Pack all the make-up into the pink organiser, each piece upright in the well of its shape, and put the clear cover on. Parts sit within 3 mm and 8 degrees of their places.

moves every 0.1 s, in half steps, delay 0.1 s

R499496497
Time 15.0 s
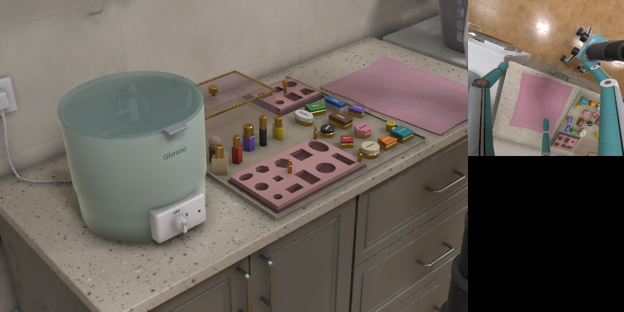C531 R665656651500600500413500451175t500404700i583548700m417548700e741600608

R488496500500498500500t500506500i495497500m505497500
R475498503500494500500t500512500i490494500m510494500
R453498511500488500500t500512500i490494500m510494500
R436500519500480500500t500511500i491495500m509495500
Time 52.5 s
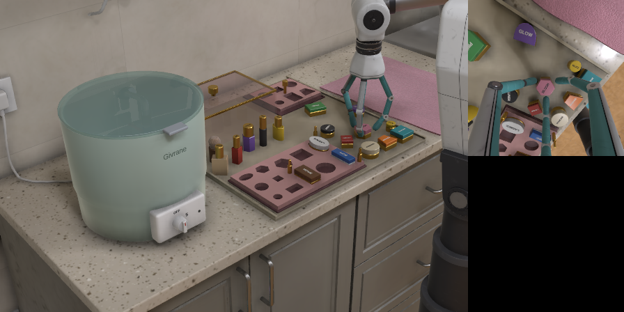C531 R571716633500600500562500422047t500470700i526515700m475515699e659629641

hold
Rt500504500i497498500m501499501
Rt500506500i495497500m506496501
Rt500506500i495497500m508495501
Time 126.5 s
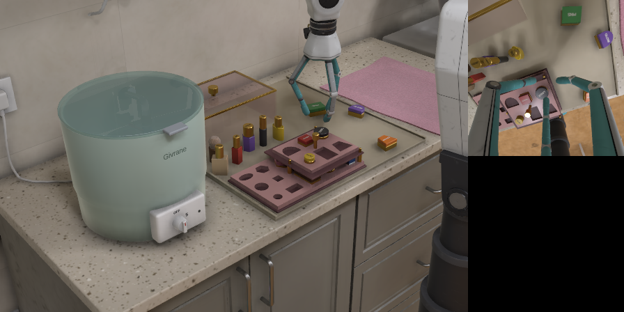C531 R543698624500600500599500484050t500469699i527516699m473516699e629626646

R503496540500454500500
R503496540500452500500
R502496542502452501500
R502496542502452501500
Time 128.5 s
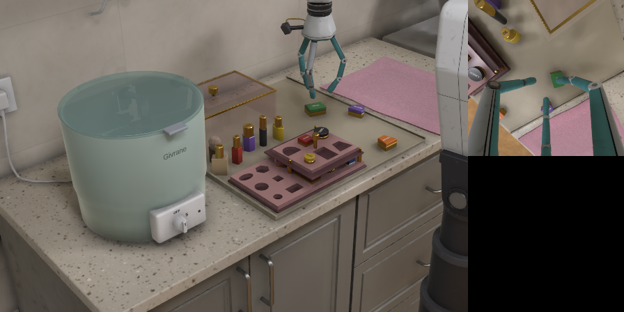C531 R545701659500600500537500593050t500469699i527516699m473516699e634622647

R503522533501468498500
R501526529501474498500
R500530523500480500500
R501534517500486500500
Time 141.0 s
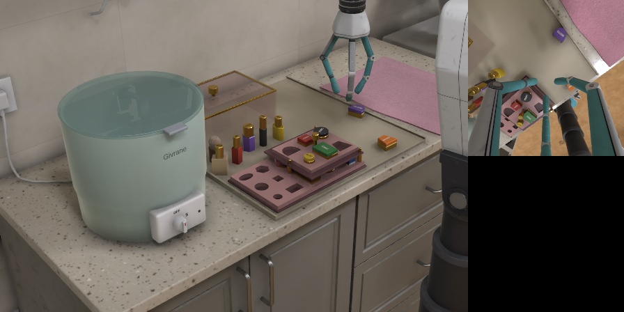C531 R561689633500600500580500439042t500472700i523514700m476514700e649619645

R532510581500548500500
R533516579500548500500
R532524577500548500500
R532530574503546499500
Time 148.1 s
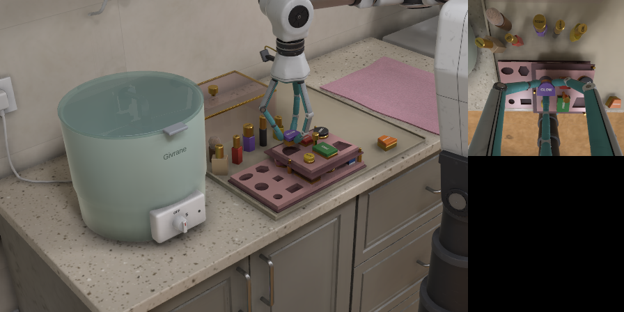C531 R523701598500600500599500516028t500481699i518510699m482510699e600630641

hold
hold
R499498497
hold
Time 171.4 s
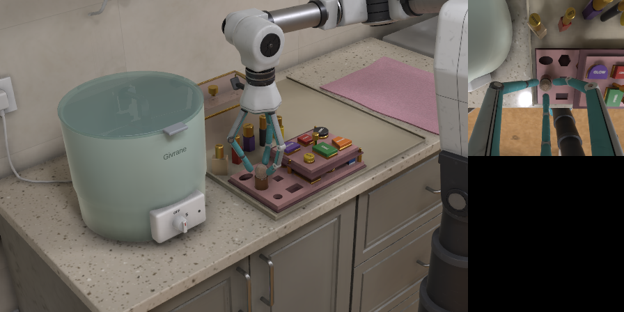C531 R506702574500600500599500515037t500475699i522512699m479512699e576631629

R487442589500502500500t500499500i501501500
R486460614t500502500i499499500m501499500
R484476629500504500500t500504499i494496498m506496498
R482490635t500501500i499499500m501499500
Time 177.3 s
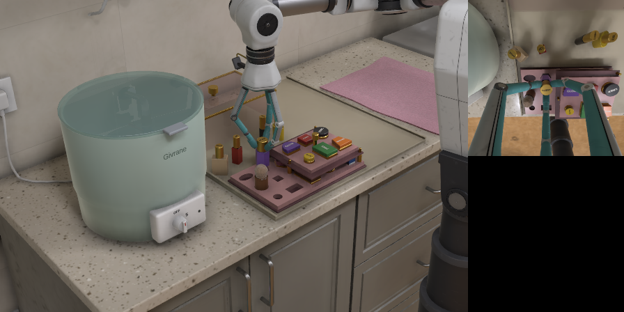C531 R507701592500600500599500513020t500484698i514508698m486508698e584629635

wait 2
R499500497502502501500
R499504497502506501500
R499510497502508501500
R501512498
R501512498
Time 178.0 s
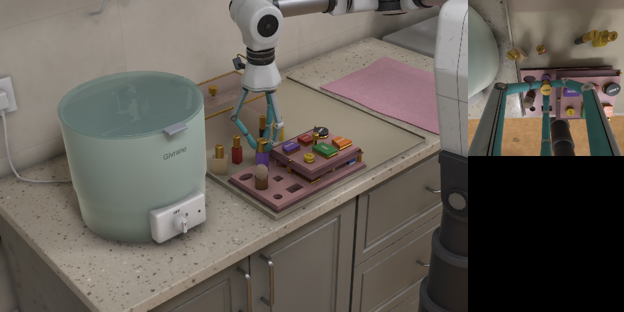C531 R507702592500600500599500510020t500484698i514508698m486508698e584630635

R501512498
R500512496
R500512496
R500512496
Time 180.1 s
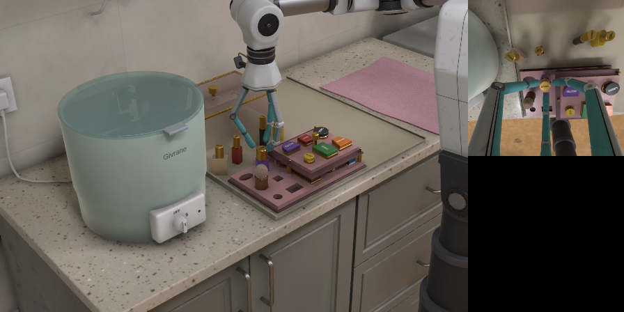C531 R507698594499600501600500510033t500477699i520511699m480512699e585628636

R507462617498492499500t500501500i497499499m502499499
R506480634498492499500t500508498i489494497m511494497
R507494629500490500500t500502500i498499500m502499500
R506500615500492500500t500507499i492495498m508495498
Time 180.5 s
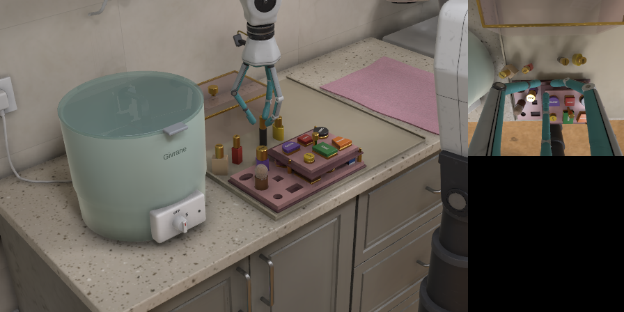C531 R508694614500600499599500514019t500482698i513508698m487508698e593624640

R504510585502494501500t500498502i504502502m496502502
R502518553t500498501i504502501
R500516526
hold
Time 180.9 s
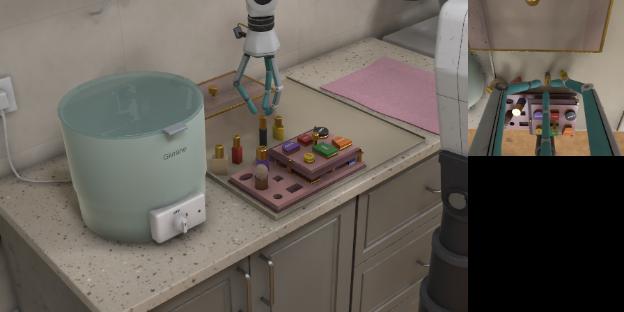C531 R509696625500600500599500517026t500480700i517509699m484509700e596624641

hold
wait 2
R502506497
R502514497
R502526497
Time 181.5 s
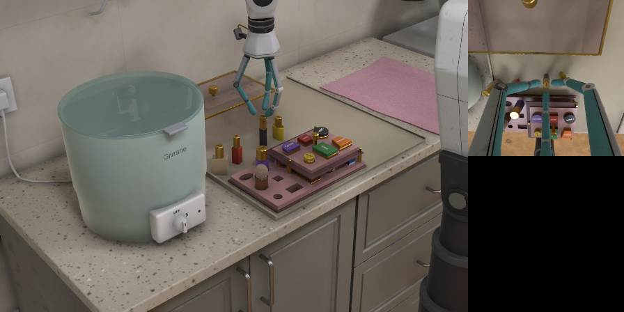C531 R509697626499600500599500517027t500480700i517510699m483510700e597625641

R502530497
R500530496
R500524496
R499516497
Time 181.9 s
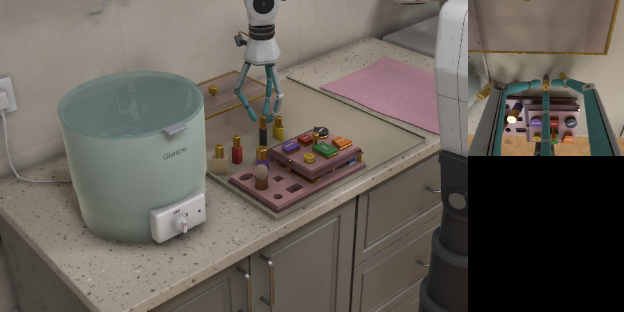C531 R509702626500600500599500517027t500480700i517510699m483510700e597627641

hold
hold
Rt500504500i498499500m503498500
Rt500506500i493496500m505497500
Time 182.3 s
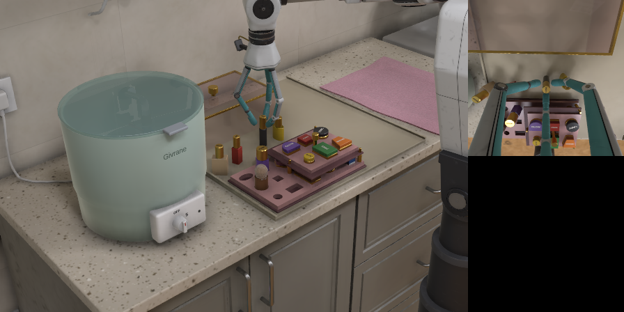C531 R509704626500600500599500517026t500480700i517510699m483510700e597627641

Rt500506500i491495500
Rt500506500i496498500m505497500
Rt500501500m501499500
Rt500508497i491495496m511494496
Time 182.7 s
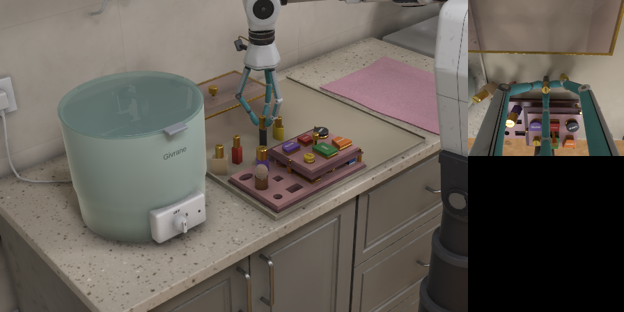C531 R509704626499600500599500517015t500487700i512507700m487507700e597627641

Rt500514494i481489492m519489492
Rm518490492
hold
Ri483490493
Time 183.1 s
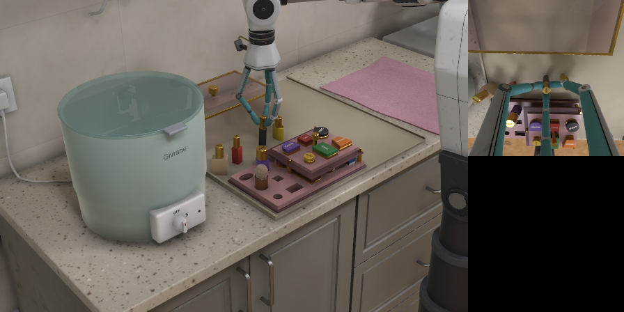C531 R509704626500600500599500517012t500489699i511506699m489507700e597627641

hold
Rt500511496
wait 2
R502482497
R500464496
R502434489
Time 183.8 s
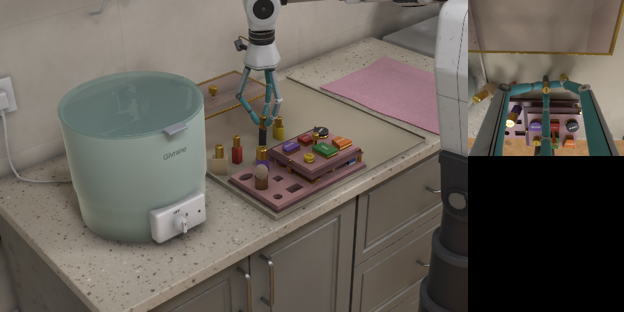C531 R509703626500600500599500517012t500488699i511506699m489507699e597627641

R503410480
R503394457
R506390433
R509402402
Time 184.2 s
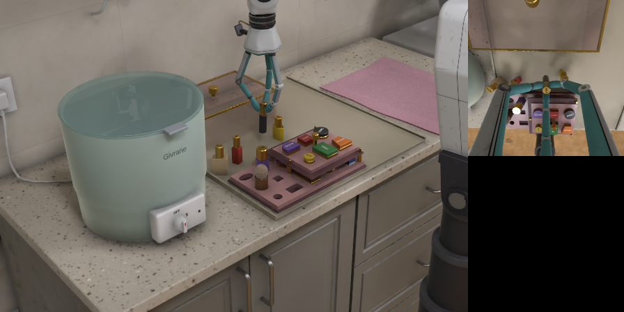C531 R509689622499600500599501516012t500488699i511506699m489507699e596621642

R511422380
R513446365499502497500
R513466358
R514482353
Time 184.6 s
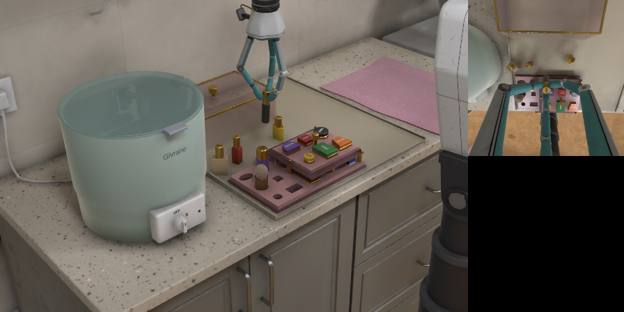C531 R511677604499600500599501516012t500488699i511506699m489507699e589617640

R512496352
R514510353
R514526356500502500500
R513552374i482491492m518490492
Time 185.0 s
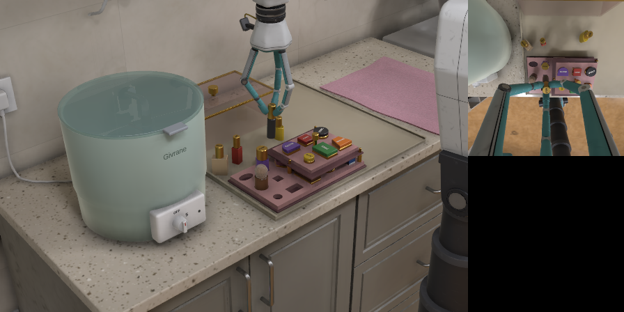C531 R512677580500600500599500516012t500488699i511506699m489507699e579619634

R512574394
R508586427
R504582455
R504566479
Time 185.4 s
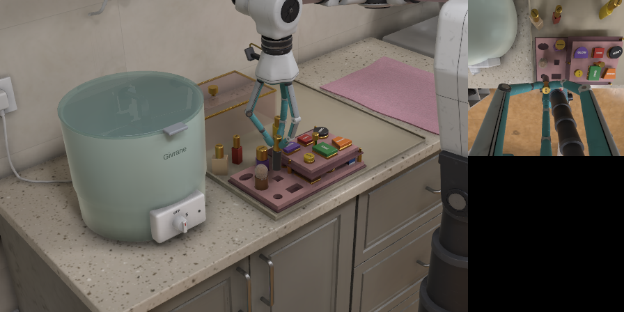C531 R514689564500600501599500515012t500488699i511506699m489507699e573627629

R502550489
R501530494
hold
hold
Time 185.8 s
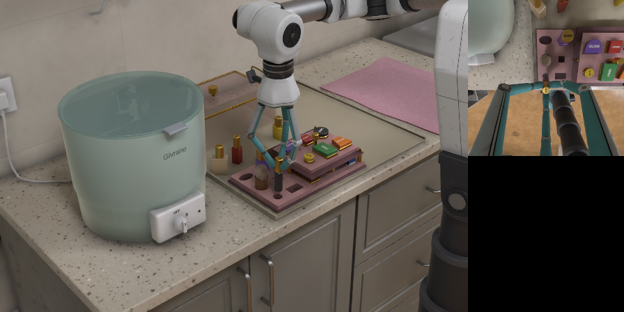C531 R514697563500600500599500515012t500488699i511506699m489507699e574630628

R501500498
hold
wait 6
R499500497
R499504497
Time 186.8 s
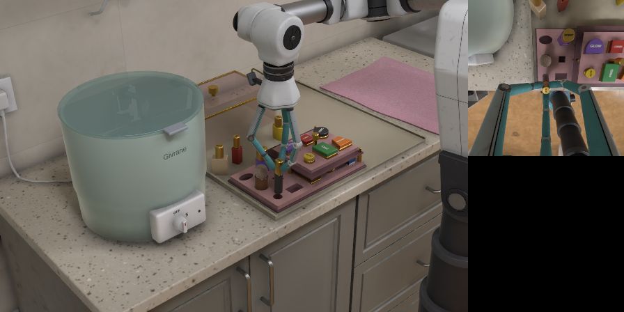C531 R514697563500600500599500515012t500488699i511506699m489507699e574630628

R499510497
R499512497
R499512497
R499512497
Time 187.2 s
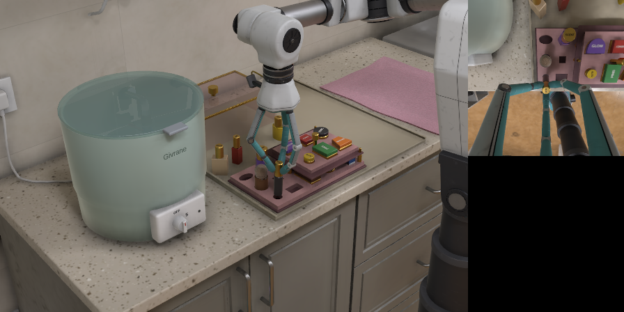C531 R514699563500600500599500515012t500488699i511506699m489507699e574631628

R499512497
R499512497
R499512497
R499512497
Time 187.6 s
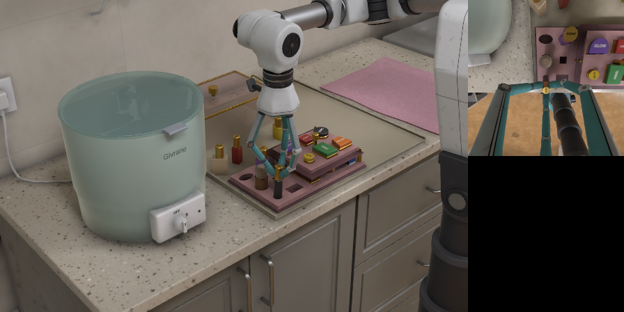C531 R514701563500600500599500515012t500488699i511506699m489507699e574632628

R499510497
hold
hold
hold
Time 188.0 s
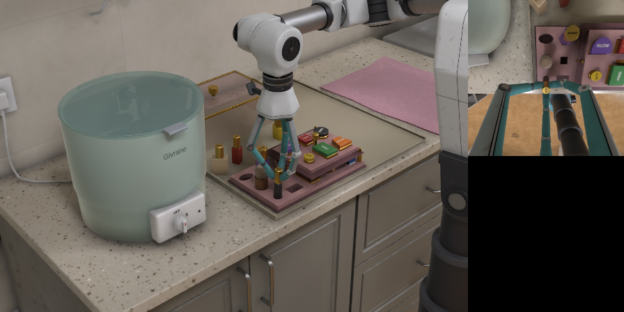C531 R514703563500600500599500515012t500488699i510506699m489507699e575633627

hold
hold
R501500498
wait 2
R501502498t500505499i491496497m510495497
Rt500501500i500500501m500500501
Rt500499500i501500500m499501500
R502500497t500499500i501501500m499501500
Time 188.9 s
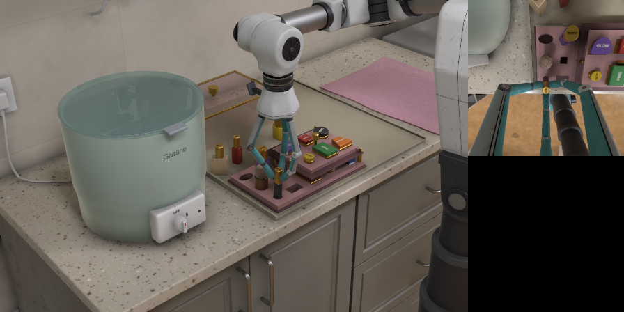C531 R514703563500600500599500515015t500487699i512507700m487508700e575633628

Rt500498499i501501499m499501499
R502494497t500497500i502501500m498501500
R499488497t500494500i505503500m495502500
R499478497m496502500
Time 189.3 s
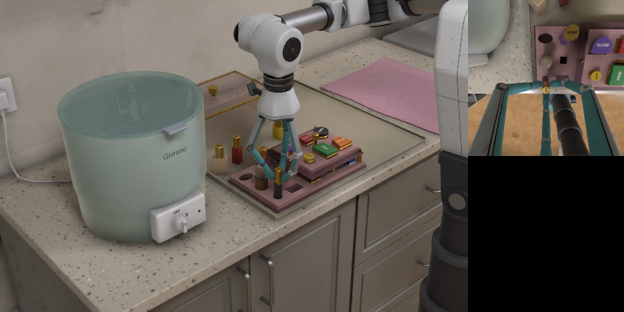C531 R514703563500600500599500515022t500483699i515509699m485509700e575633628

R499462497
R498444503
R485434528
R470436559t500499500m501499499
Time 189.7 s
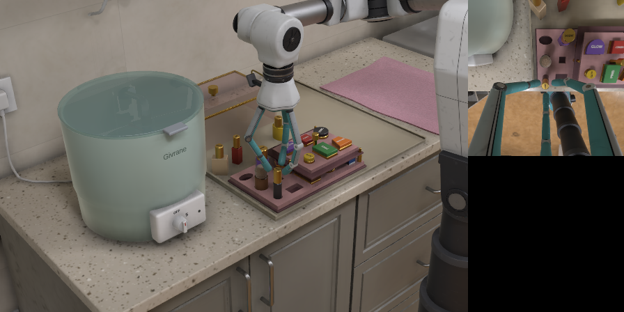C531 R514695564500600500599500515028t500480699i518510699m482510700e574629629

R455452587t500504499i495497498m506496498
R445468604t500501500i499499500m501500500
R441484614500498500500t500503499i495497499m505497499
R438494619t500498501i502501501m497502501
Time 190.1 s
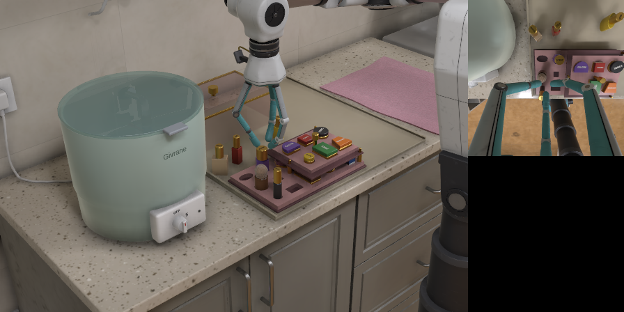C531 R506689580500600500599500515022t500482699i515509699m486508699e577624632

R439504620
R442514617
R448528602502498501500
R458540582
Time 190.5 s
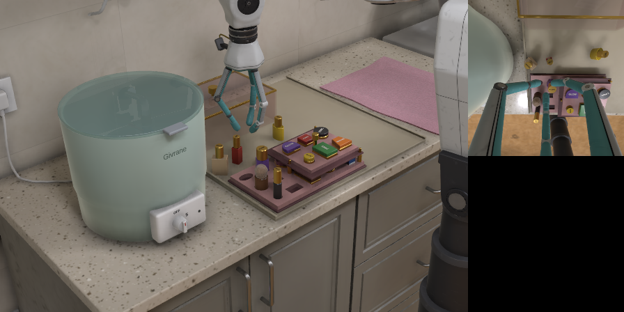C531 R496691599500600499599500516026t500480699i516509699m483510699e578623633

R473544551
R486540527
R495526508
hold
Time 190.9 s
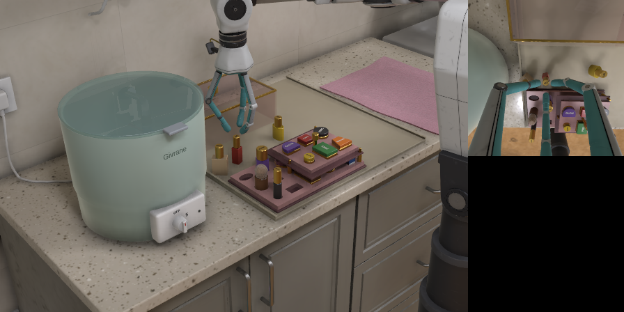C531 R493698606500600500599500516026t500480699i516510699m483510699e578625632

hold
hold
hold
R499508497500506500500
R499516497500512500500
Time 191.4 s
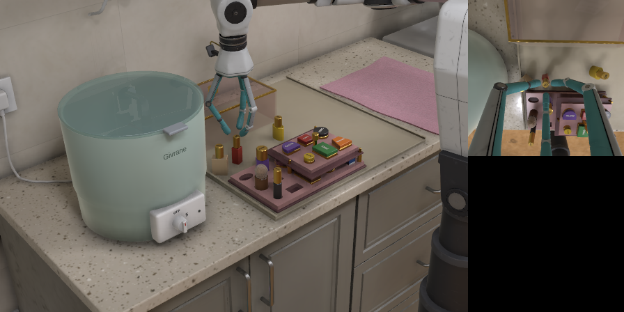C531 R493699606500600500599500516026t500480699i516510699m483510699e578625632

R499526497500512500500
R499530497
R499530497
R500524496
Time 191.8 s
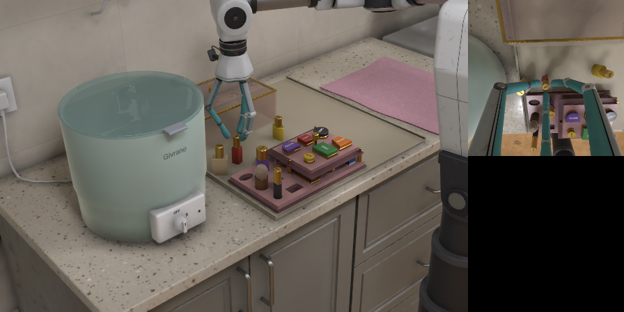C531 R492703606500600500599500511026t500480699i516510699m483510699e578628631

R500516496
hold
hold
R501498498t500503500i498499500m502499500
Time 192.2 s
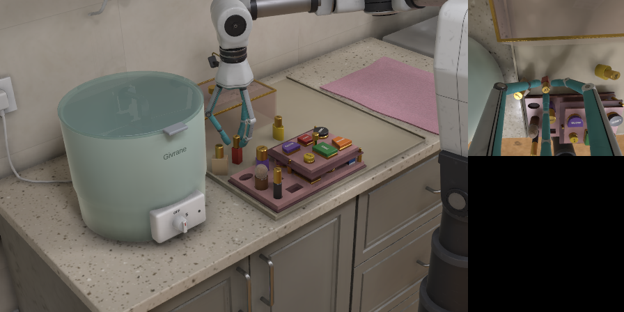C531 R493706606500600500599500511026t500480699i516510699m483510699e578629631

Rt500508500i493496500m507496500
Rt500502500i498499500m502499500
Rt500507498i490494497m510494497
Rt500504500i497498500m503498500
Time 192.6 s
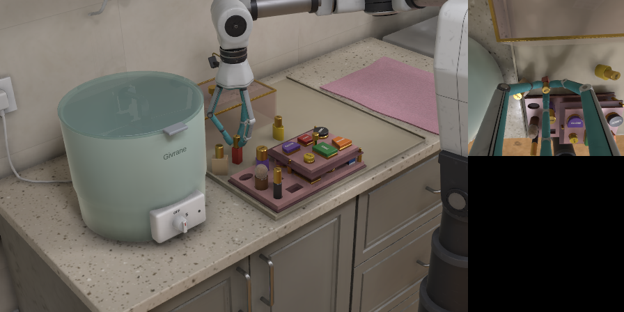C531 R493706606500600500599500511017t500485699i512507699m487508699e578629631

Rt500499501i501501501m499500501
Rt500505498i493496497m508495497
Rt500513494i483490492m518490492
Rt500519492i477487489m524487489
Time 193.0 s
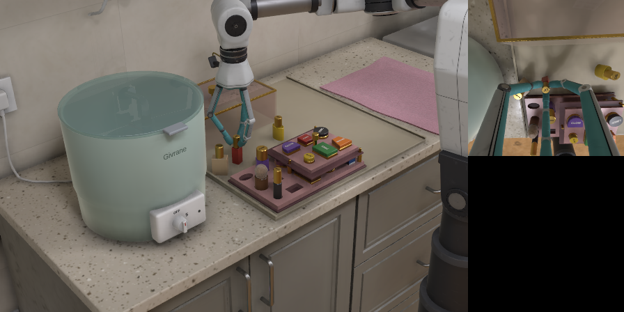C531 R493706606500600500599500511013t500487699i510506699m489506699e578629631

Rt500517493i479487490
Rt500516494i479487490m522486489
hold
hold
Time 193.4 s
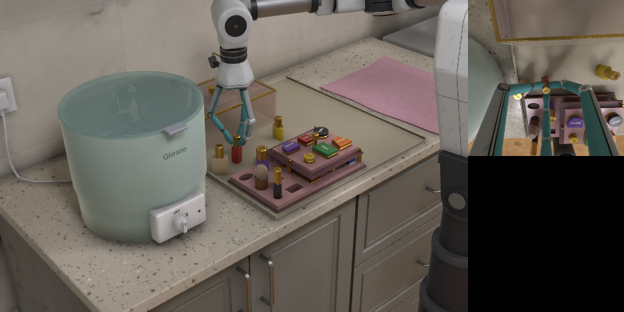C531 R493706606500600500599500511011t500489698i510506698m490507699e578629631

R499482497
R500464496500502500500
R501434494500506500500
R507410488500512500500
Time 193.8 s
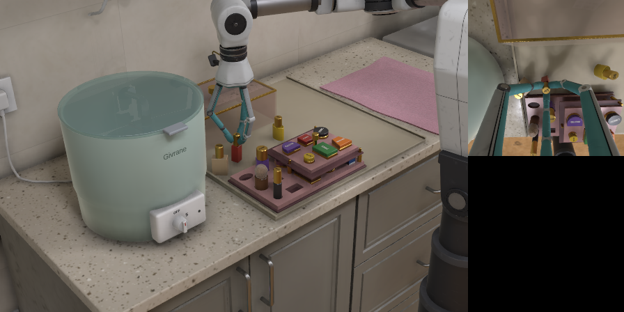C531 R492703606500600500599500510011t500489698i510506698m490507699e578627632

R519388477501518498500
R533380462501522498500
R554394439501524498500
R573422421500526500500
